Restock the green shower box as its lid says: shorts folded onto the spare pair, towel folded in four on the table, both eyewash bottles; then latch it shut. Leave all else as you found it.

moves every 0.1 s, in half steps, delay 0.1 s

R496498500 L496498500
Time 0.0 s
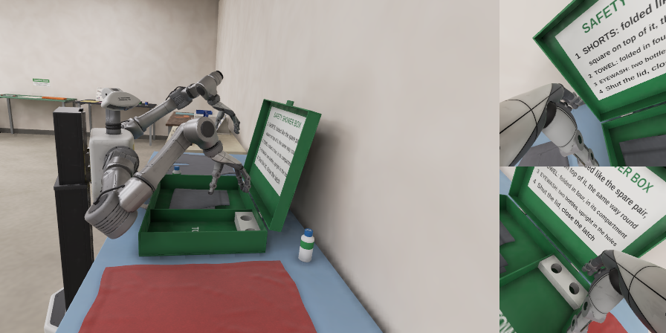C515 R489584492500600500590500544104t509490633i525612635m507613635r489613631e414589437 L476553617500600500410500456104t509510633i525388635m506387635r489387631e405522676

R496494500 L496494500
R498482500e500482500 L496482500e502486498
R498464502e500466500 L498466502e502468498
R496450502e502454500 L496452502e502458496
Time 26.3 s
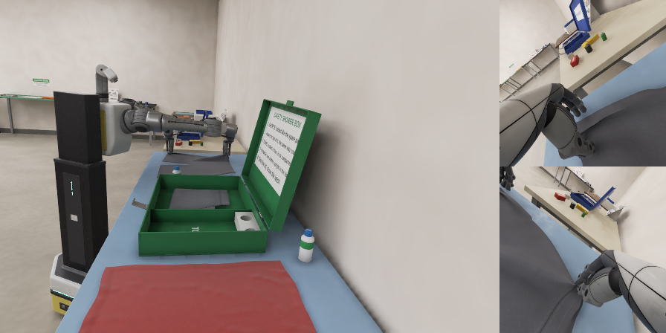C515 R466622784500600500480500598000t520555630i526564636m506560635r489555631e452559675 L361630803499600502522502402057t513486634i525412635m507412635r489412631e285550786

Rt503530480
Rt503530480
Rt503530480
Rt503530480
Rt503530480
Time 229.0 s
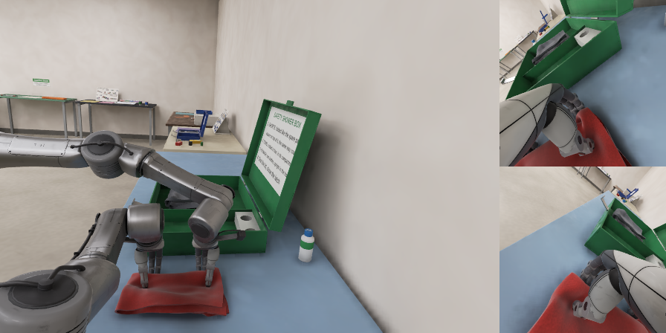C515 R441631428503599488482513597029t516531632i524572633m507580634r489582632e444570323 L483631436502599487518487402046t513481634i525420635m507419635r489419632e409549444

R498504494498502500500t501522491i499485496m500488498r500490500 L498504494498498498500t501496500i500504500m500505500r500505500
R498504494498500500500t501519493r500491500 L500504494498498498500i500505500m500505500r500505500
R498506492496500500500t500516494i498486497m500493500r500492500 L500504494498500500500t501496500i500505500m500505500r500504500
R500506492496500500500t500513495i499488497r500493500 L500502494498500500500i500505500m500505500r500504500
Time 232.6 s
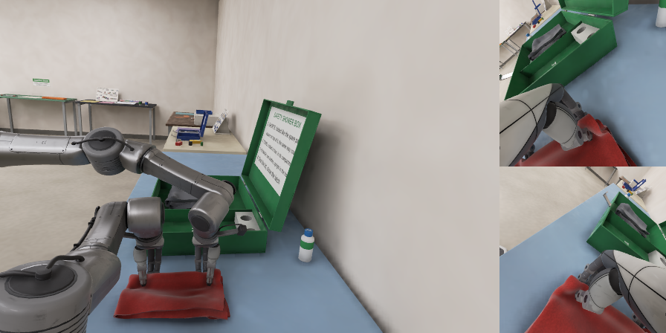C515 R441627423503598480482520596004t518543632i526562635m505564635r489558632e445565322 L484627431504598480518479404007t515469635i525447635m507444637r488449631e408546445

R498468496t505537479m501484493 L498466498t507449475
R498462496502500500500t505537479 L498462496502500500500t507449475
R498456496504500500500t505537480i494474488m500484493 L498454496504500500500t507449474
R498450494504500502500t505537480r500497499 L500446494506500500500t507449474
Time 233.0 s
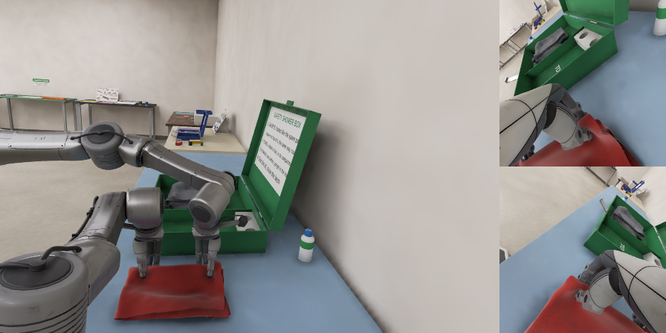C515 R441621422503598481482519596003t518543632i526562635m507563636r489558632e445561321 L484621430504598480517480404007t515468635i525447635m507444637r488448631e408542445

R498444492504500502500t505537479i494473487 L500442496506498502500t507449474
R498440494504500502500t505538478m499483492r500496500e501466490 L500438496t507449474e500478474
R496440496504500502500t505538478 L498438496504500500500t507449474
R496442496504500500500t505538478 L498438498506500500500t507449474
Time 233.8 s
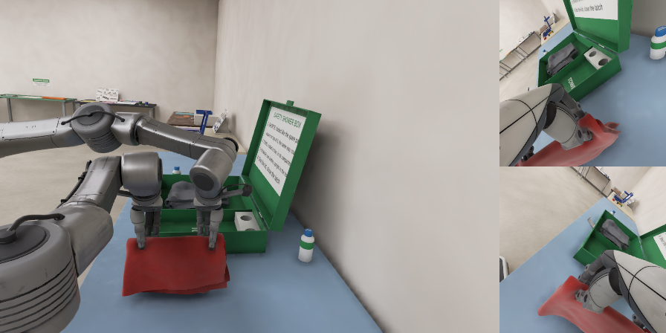C515 R441598421503599486482514597003t517543632i525562636m507563636r489557633e446549316 L484598429503599486518486403007t515468635i525447635m507444637r488448631e406529440

R494452504t505538478 L496448506t507449474
R494452506t505538478 L496448506t507449474
R494452508t505538478 L496450508t507449474
R495452510t505538478 L497450510t507449474
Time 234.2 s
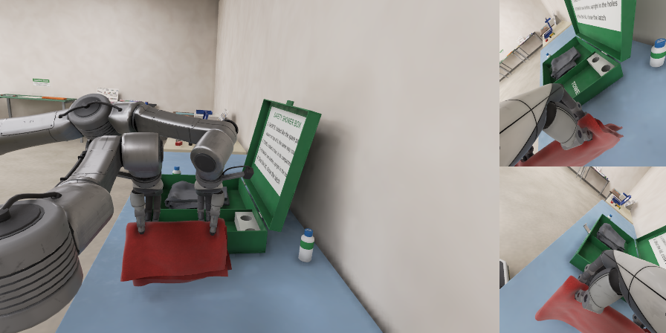C515 R441587422502599487482514597003t517543632i525562636m507563636r489557633e445543317 L484587430503599486518486403007t515468635i525447635m507444637r488448631e405524440

R495454510t505538478 L495452512t507449474
R493456512t505538478 L495452514t507449474
R495464510t505538478e497478514 L497462512t507449474
R494482506t505538478 L496480506t507449474
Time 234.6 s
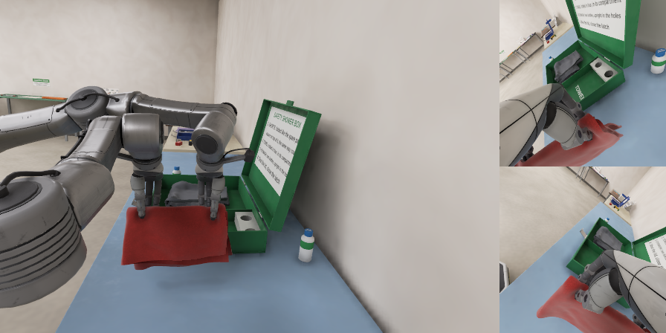C515 R441578424502599487482514597003t517543632i525562636m507563636r489557633e445538320 L484578432503599486518486403007t515468635i525447635m507444637r488448631e404520440

Rt505538478 Lt507449474
R496500500t505538478 Lt507449474
Rt505538478 Lt507449474
Rt505538478 Lt507449474
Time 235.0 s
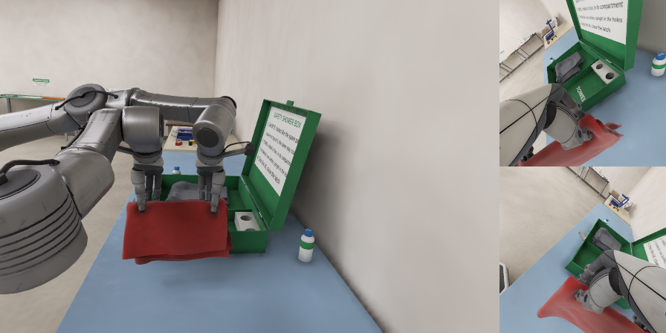C515 R441575424502599486482514597003t517543632i525562636m507563636r489557633e444536321 L484576433503599486518486403007t515468635i525447635m507444637r488448631e404519440

Rt505538478 Lt507449474
Rt505538478 Lt507449474
Rt505538478 Lt507449474
Rt505538478 Lt507449474
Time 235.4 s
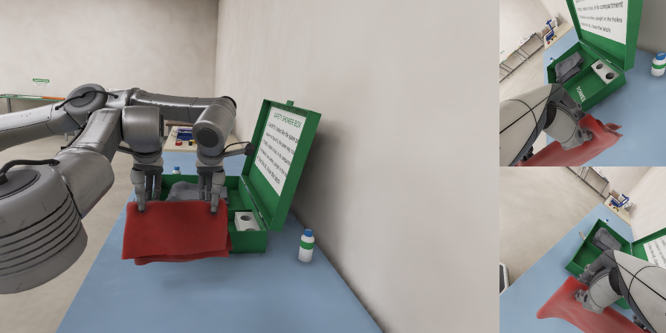C515 R441575424502599487482514597003t517543632i525562636m507563636r489557633e444536321 L484576433503599486518486403007t515468635i525447635m507444637r488448631e404519440

Rt505538478 Lt507449474
Rt505538478 Lt507449474
Rt505538478 Lt507449474
Rt505538478 Lt507449474
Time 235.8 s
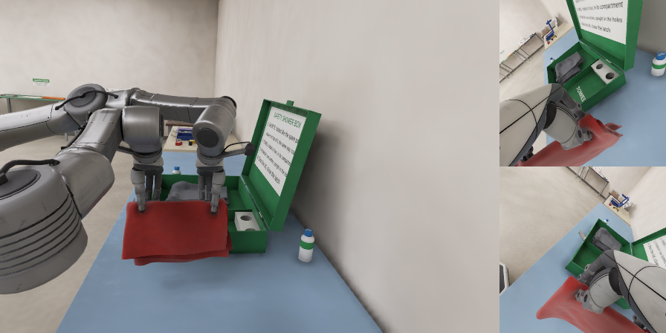C515 R441575424502599487482514597003t517543632i525562636m507563636r489557633e444536321 L484576433503599486518486403007t515468635i525447635m507444637r488448631e404519440

Rt505538478 Lt507449474
Rt505538478 Lt507449474
Rt505538478 Lt507449474
Rt505538478 Lt507449474
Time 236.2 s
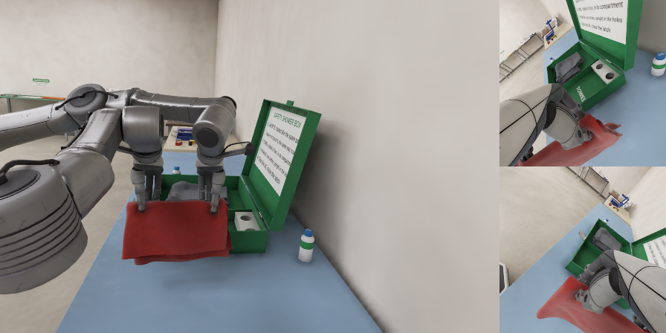C515 R441575424502599487482514597003t517543632i525562636m507563636r489557633e444536321 L484576433503599486518486403007t515468635i525447635m507444637r488448631e404519440

Rt505538478 Lt507449474
Rt505538478 Lt507449474
Rt505538478 Lt507449474
Rt505538478 Lt507449474
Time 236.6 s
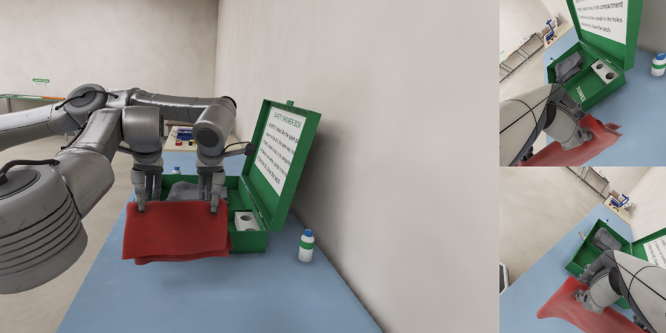C515 R441575424502599486482514597003t517543632i525562636m507563636r489557633e444536321 L484576433503599486518486403007t515468635i525447635m507444637r488448631e404519440

R492498502t505538478 L494494502t507449474
R478490509502498500500t505538478 L479486513502498500500t507449474
R461480520504496500500t505538478 L461478526504496502500t507449474
R449476525504496500500t505538478 L450472533504494502500t507449474
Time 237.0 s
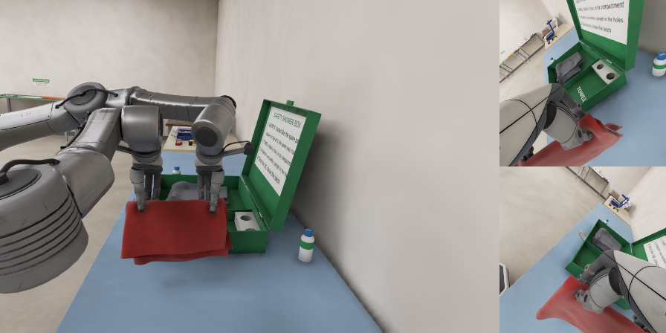C515 R440575425502599487482513597003t517543632i525562636m507563636r489557633e444535321 L483575433503599486518486403007t515468635i525447635m507444637r488448631e403517442

R449476527504496502500t505538478 L450472533504494502500t507449474
R451480525504496502500t505538478 L452478533504494502500t507449474
R453484523504496502500t505538478i495472486 L454482531506494502500t507450474
R451488523506496502500t505538478 L452486531t507450474
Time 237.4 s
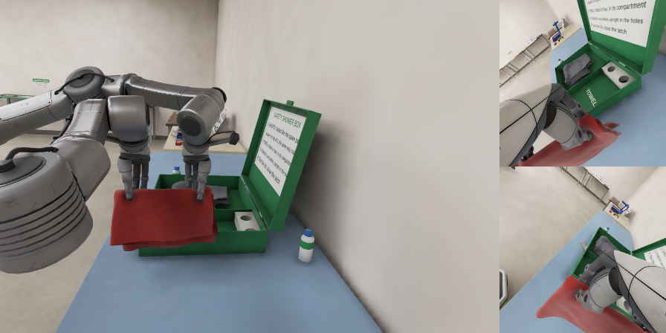C515 R430570430502599490478510597003t517543632i525562636m507563636r489557633e444533326 L472570440502599490521490403007t515468635i525447636m507443638r488448631e397508452

R451490525506496502500t505538478 L452486531504496502500t507450474
R451492525504494502500t505538478 L452490531506494502500t507450474
R451496525504494502500t505538479 L452494531506494502500t507450474
R451498523506496502500t505538478 L454496531504494504500t507450474e477482523
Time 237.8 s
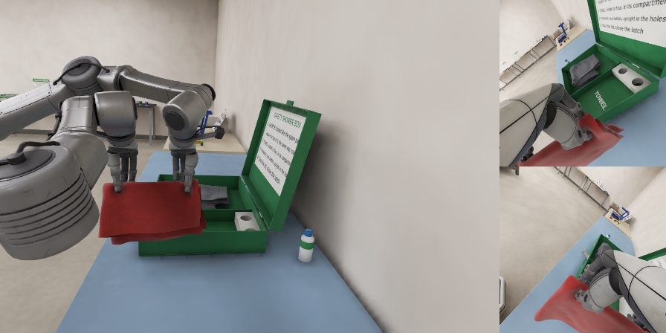C515 R420568436501600494475507597003t517543632i525562636m507563636r489557633e443532331 L462568447502600494524493403007t516468635i526446636m507443638r488448631e390502461

R451498523506496502500t505538478e497500524 L454494531504494504500t507450474e477484523
R451498523504496502500t505538479e496498526 L454494531506494502500t507450474
R451498523504496502500t505538479e496502528 L452496531506494502500t507450474m498520489
R451500523506494502500t505538479e497506524 L452496531506494502500t507450474
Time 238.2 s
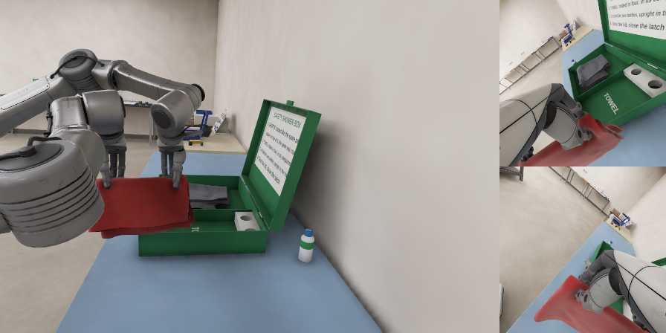C515 R411567441501600497472503596003t518543632i525562636m507563636r489557633e442532336 L453568453501600497527497404007t516467635i526446636m507443638r488448631e384497468

R455500523506496502500t505538478 L456496529504494502500t507450474
R469500514t505538478 L473496518t507450474
Rt505538478 L490498505502496502500t507450474
Rt505538478r500497498 L500498498t507450474
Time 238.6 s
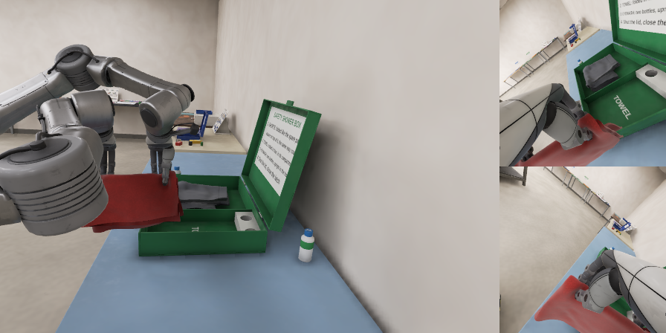C515 R403567446500600500470500595003t518543632i525562636m507563636r489557633e441531341 L444567459501600499530499405007t516467635i526446636m507443638r488448631e378494474

Rt505538478 Lt507450474
Rt505538478 Lt507450474
R494500498500498500500t505538478 Lt507450474
Rt505538478 Lt507450474
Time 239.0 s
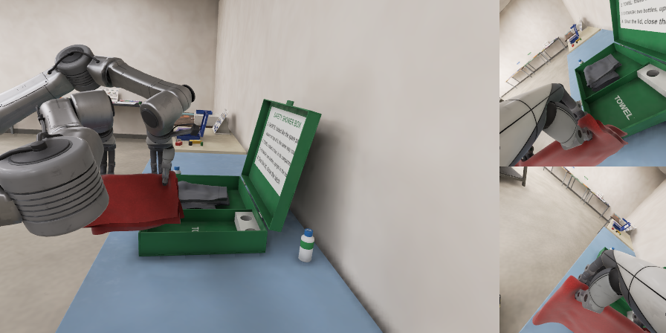C515 R403567445500600500470500595003t518544632i525562636m507563636r488557633e441531341 L444568459500600500531500405006t516467635i526446636m507443638r488448631e379494473

Rt505538478 Lt507450474
Rt505538478 Lt507450474
Rt505538478 Lt507450474
Rt505538478 Lt507450474
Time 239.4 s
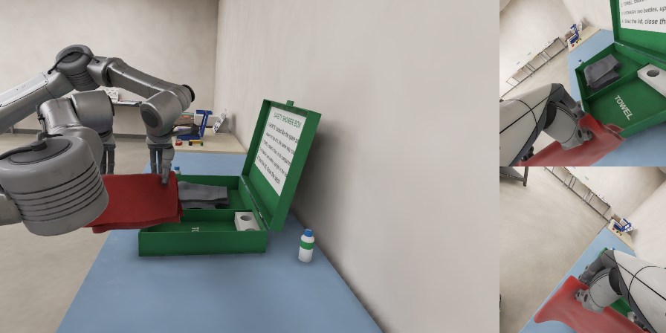C515 R402567445500600500469500595003t518543632i525562636m507563636r488557633e441532341 L444568459500600500531500405006t516467635i526446636m507443638r488448631e379494473

Rt505538478 Lt507450474
Rt505538478 Lt507450474
Rt505538478 Lt507450474
Rt505538478 Lt507450474
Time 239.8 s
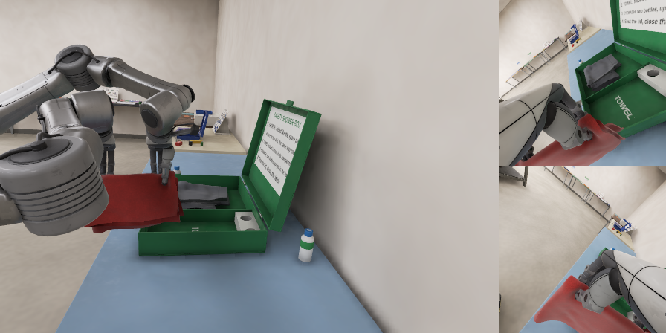C515 R402567445500600500469500595003t518543632i525562636m507563636r488557633e441532341 L444568459500600500531500405006t516467635i526446636m507443638r488448631e379494473

Rt505538478 Lt507450474
Rt505538478 Lt507450474
Rt505538478 Lt507450474
Rt505538478 Lt507450474
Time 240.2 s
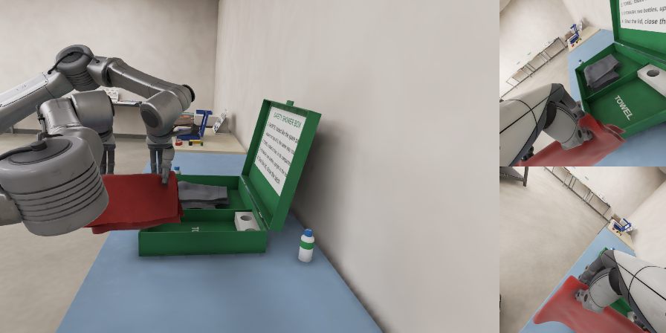C515 R402567445500600500469500595003t518543632i525562636m507563636r488557633e441532341 L444568459500600500531500405006t516467635i526446636m507443638r488448631e379494473

Rt505538478 Lt507450474
Rt505538478 Lt507450474
Rt505538478 Lt507450474
Rt505538478 Lt507450474
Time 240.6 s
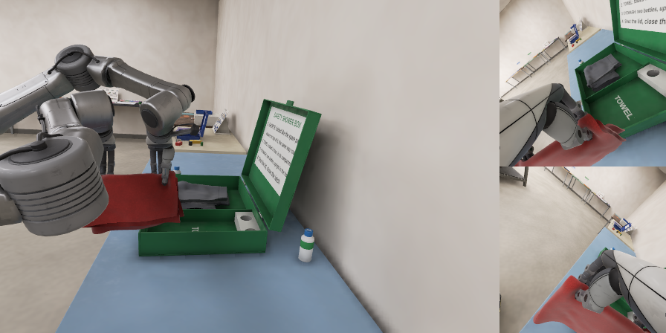C515 R402567445500600500469500595003t518543632i525562636m507563636r488557633e441532341 L444568459500600500531500405006t516467635i526446636m507443638r488448631e379494473

Rt505538478 Lt507450474
Rt505538478 Lt507450474
Rt505538478 Lt507450474
Rt505538478 Lt507450474
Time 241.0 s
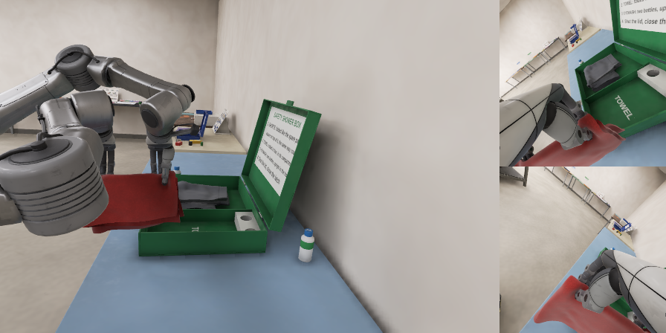C515 R402567445500600500469500595003t518543632i525562636m507563636r488557633e441532341 L444568459500600500531500405006t516467635i526446636m507443638r488448631e379494473

Rt505538478 Lt507450474
Rt505538478 Lt507450474
Rt505538478 Lt507450474
Rt505538478 Lt507450474
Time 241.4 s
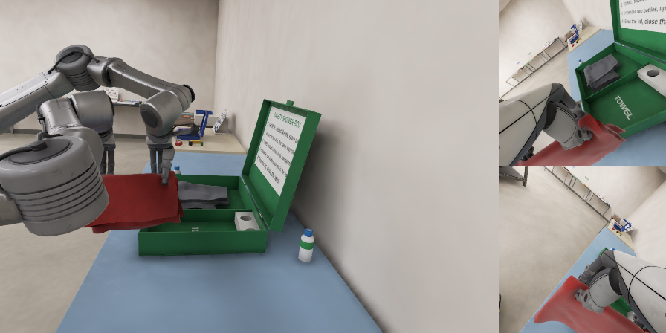C515 R402567445500600500469500595003t518543632i525562636m507563636r488557633e441532341 L444568459500600500531500405006t516467635i526446636m507443638r488448631e379494473

Rt505538478 Lt507450474
Rt505538478 Lt507450474
Rt505538478 Lt507450474
Rt505538478 Lt507450474
Rt505538478 Lt507450474
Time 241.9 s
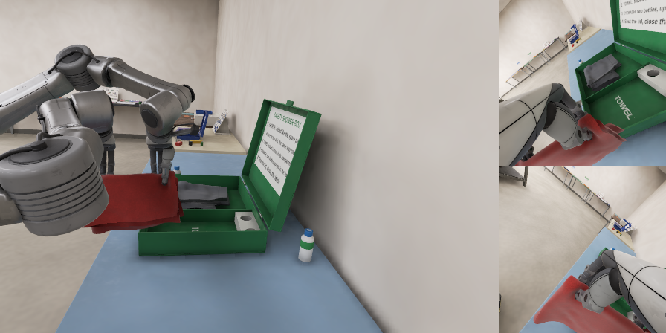C515 R402567445500600500469500595003t518543632i525562636m507563636r488557633e441532341 L444568459500600500531500405006t516467635i526446636m507443638r488448631e379494473

Rt505538478 Lt507450474
Rt505538478 Lt507450474
Rt505538478 Lt507450474
Rt505538478 Lt507450474
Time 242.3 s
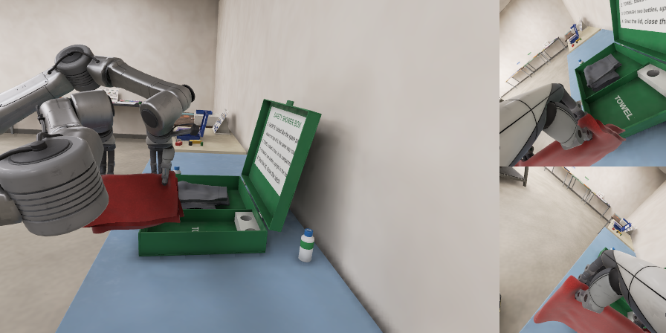C515 R402567445500600500469500595003t518543632i525562636m507563636r488557633e441532341 L444568459500600500531500405006t516467635i526446636m507443638r488448631e379494473

Rt505538478 Lt507450474
Rt505538478 Lt507450474
Rt505538478 Lt507450474 B501503499
Rt505538478 Lt507450474 B504513496
Rt505538478 Lt507450474 B509527493
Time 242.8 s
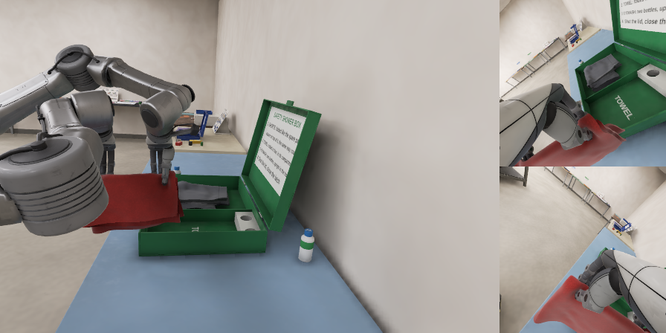C515 R402567446500600500469500595003t518543632i525562636m507563636r488557633e441532341 L444567459500600500531500405006t516467635i526446636m507443638r488448631e379494474

R496502508t505538478 Lt507450474 B513541489
Rt505538478 Lt507450474 B516550487
Rt505538478 Lt507450474 B518555485
Rt505538478 Lt507450474 B518556485
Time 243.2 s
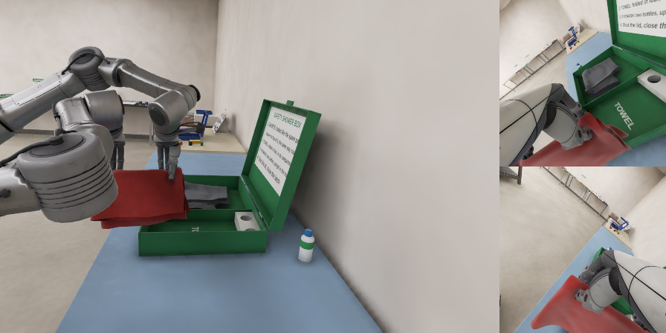C515 R405567459500600500472500596003t518543632i525562636m507563636r488557633e440532354 L447568472500600500528500404006t516467635i526446636m507443638r488448631e382495488

Rt505538478 Lt507450474 B517552486
Rt505538478 Lt507450474 B515544488
Rt505538478 Lt507450474 B511533491
Rt505538478 Lt507450474 B506519495
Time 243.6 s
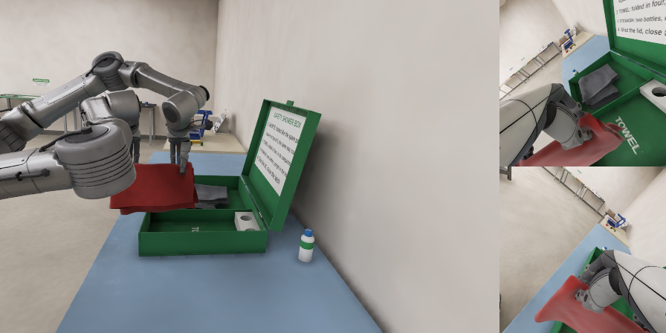C515 R409568479500600499476501597003t518543632i525562636m507563637r488557633e440532371 L451568490500600499524499403006t516467635i526446636m507443638r488448631e387494508

Rt505538478 Lt507450474 B504509498
R495496490t505538478 Lt507450474 B510509497
Rt505538478 Lt507450474 B522518494
Rt505538478 Lt507450474 B532527491
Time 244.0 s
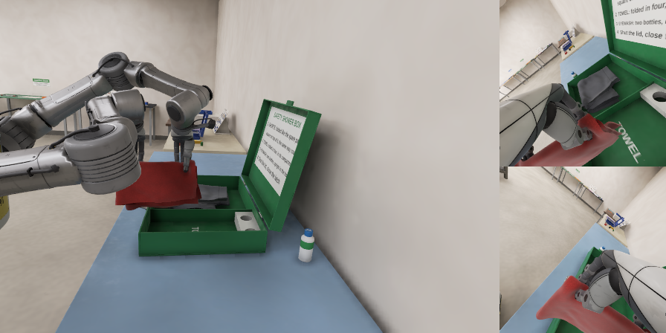C515 R410567483500600500477500597003t518543632i525562636m507563637r488557633e441532376 L453567493500600500523500403006t516467635i526446636m507443638r488448631e390494514

Rt505538478 Lt507450474 B539533489
Rt505538478 Lt507450474 B541535489
Rt505538478 L496494498t507450474 B539533489
Rt505538478 Lt507450474 B532527491
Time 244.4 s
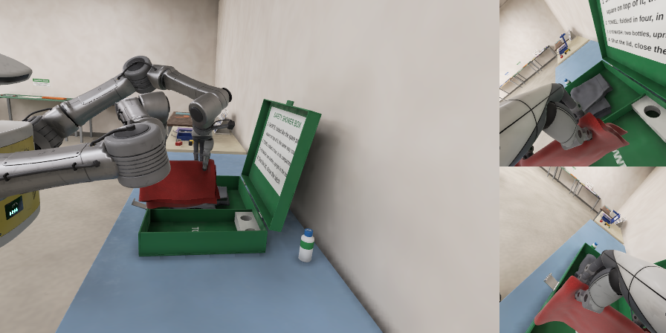C515 R426568498499600500480500598003t518543632i525562636m507563637r488557633e452532389 L469568507499600500520500402006t516467635i525446636m507443638r488448631e405495528

Rt505538478 Lt507450474 B521518494
Rt505538478 Lt507450474 B509508497
Rt505538478 Lt507450474
Rt505538478 Lt507450474
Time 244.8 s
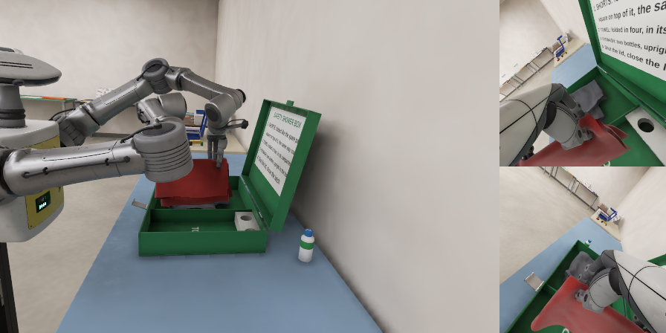C515 R435568506500600499482500598003t518543632i525562636m508563637r488557633e459531396 L478568515500600499518500402006t516467635i525446636m507443638r488448631e414494536

Rt505538478 Lt507450474
Rt505538478 Lt507450474
Rt505538478 Lt507450474
Rt505538478 Lt507450474
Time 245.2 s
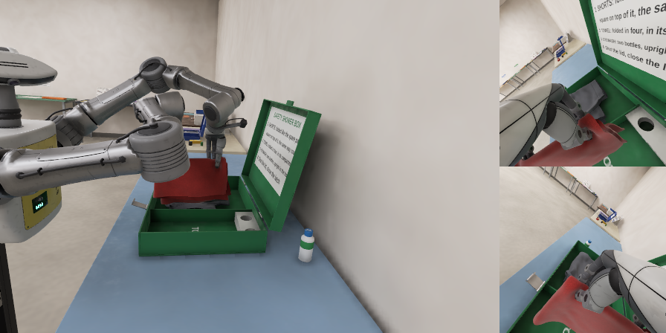C515 R434567505500600500482500598003t518543632i525562636m508563637r488557633e459532397 L477567514500600500518500402006t516467635i525446636m507443638r488448631e414494536

Rt505538478 Lt507450474
Rt505538478 Lt507450474
Rt505538478 Lt507450474
Rt505538478 L498498500t507450474
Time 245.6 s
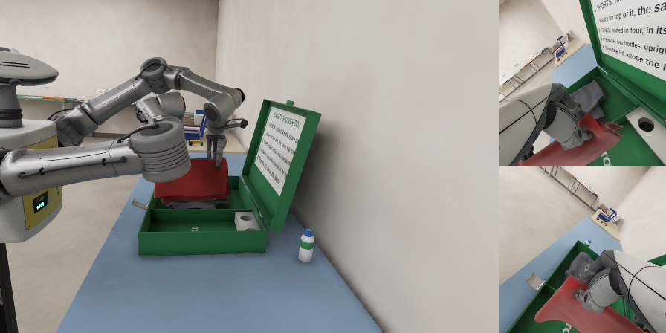C515 R434567506500600500482500598003t518543632i525562636m508563637r488557633e459532397 L477567514500600500518500402006t516467635i525446636m507443638r488448631e414494536

R498500498t505538478 Lt507450474
R498498498t505538478 L498498498t507450474
Rt505538478 Lt507450474
Rt505538478 Lt507450474
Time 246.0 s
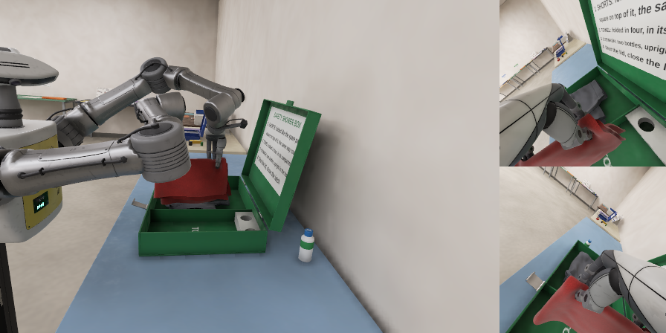C515 R434567506500600500482500598003t518543632i525562636m508563637r488557633e459532397 L477568514500600500518500402006t516467635i525446636m507443638r488448631e414494537

Rt505538478 Lt507450474
Rt505538478 Lt507450474
Rt505538478 Lt507450474
Rt505538478 Lt507450474
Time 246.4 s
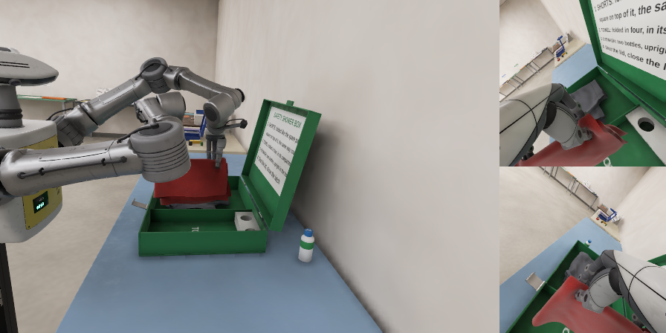C515 R434567506500600500482500598003t518543632i525562636m508563637r488557632e459531397 L477568514500600500518500402006t516467635i525446636m507443638r488448631e414494537

Rt505538478 Lt507450474
Rt505538478 Lt507450474
Rt505538478 Lt507450474
Rt505538478 Lt507450474
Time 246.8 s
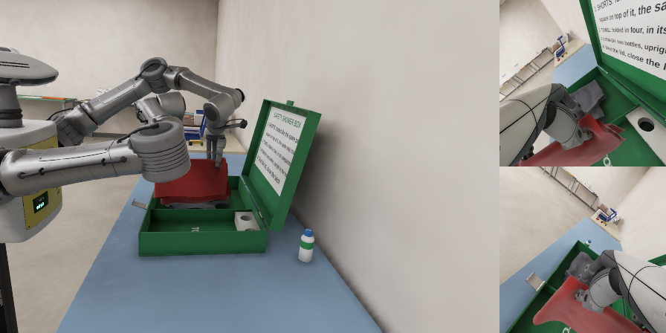C515 R434567506500600500482500598003t518543632i525562636m508563637r488557632e459531397 L477568514500600500518500402006t516467635i525446636m507443638r488448631e414494537

Rt505538478 Lt507450474
Rt505538478 Lt507450474
Rt505538478 Lt507450474
Rt505538478 Lt507450474
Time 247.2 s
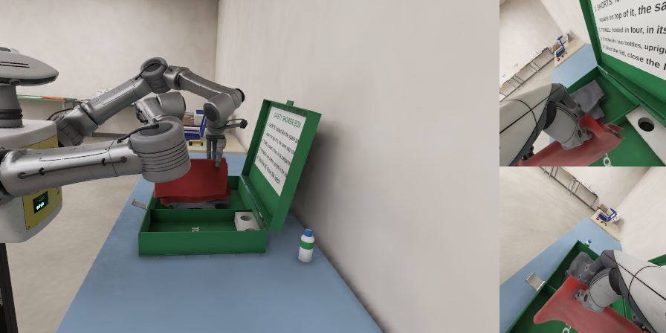C515 R434567506500600500482500598003t518543632i525562636m508563637r488557632e459531397 L477568514500600500518500402006t516467635i525446636m507443638r488448631e414494537

Rt505538478 Lt507450474
Rt505538478 Lt507450474
Rt505538478 Lt507450474
Rt505538478 Lt507450474
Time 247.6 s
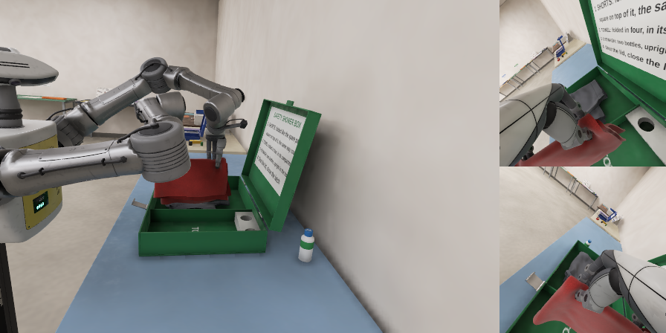C515 R434567506500600500482500598003t518543632i525562636m508563637r488557632e459531397 L477568514500600500518500402006t516467635i525446636m507443638r488448631e414494537

Rt505538478 Lt507450474
Rt505538478 Lt507450474
Rt505538478 Lt507450474
R496502500t505538478 L500498500t507450474
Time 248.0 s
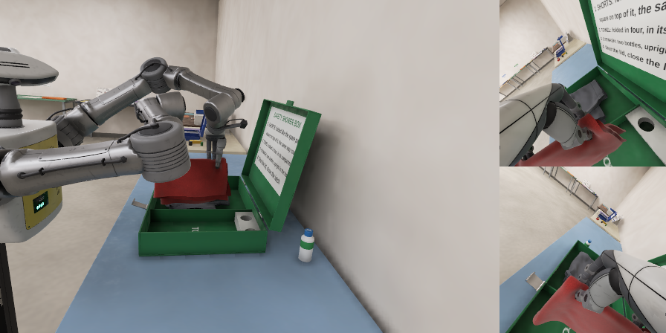C515 R434567506500600500482500598003t518543632i525562636m508563637r488557632e459531397 L477568514500600500518500402006t516467635i525446636m507443638r488448631e414494537

R495512510t505538478 L498508508t507450474
R495522520t505538478 L497520520t507450474
R494530526t505538478 L496528526t507450474
R494532528t505538478 L496530526t507450474
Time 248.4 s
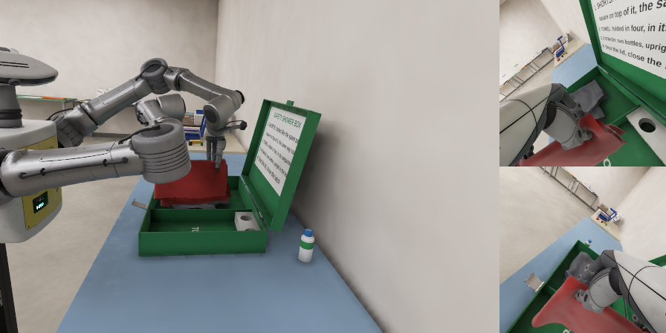C515 R434570508500600500482500598003t518543632i525562636m508563637r488557632e459533399 L477570516500600500518500402006t516467635i525446636m507443638r488448631e414495538

R493530524t505538478 L495528524t507450474
R495530520t505538478 L497526520t507450474
R493530516t505538478 L497526516t507450474
R495530514t505538478 L497528514t507450474
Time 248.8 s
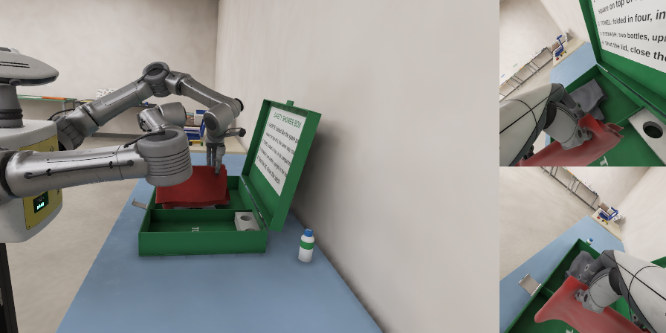C515 R433576513500600499482501598003t518543632i525562636m508563637r488557632e459537404 L476577521500600500518500402006t516467635i525446636m507443638r488448631e414498542

R495530512t505538478 L497528512502500500500t507450474
R495530510504502500500t505538478 L499528510504500500500t507450474
R494532506506502500500t505538478 L498528508504500500500t507450474
R496532506t505538478 L498528506504500500500t507450474
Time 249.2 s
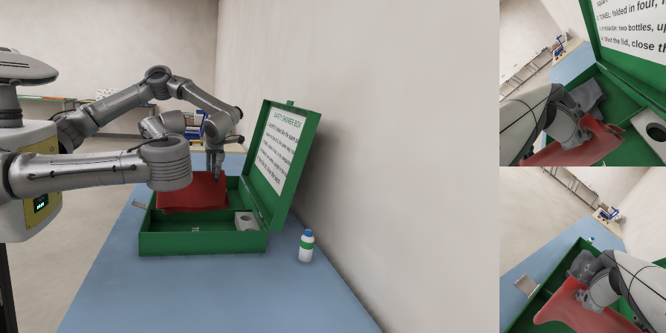C515 R433583516500600500482500598003t518543632i525562636m508563637r488557632e459541406 L476583524500600501518501402006t516467635i525446636m507443638r488448631e415501544

R496532506504500502500t505538478 L498528506504500500500t507450474
R494530504504500502500t505538478 L498528506504500500500t507450474
R494530502504500500500t505538478 L498528502504500500500t507450474
R496528500506500500500t505538478 L498526500504500500500t507450474
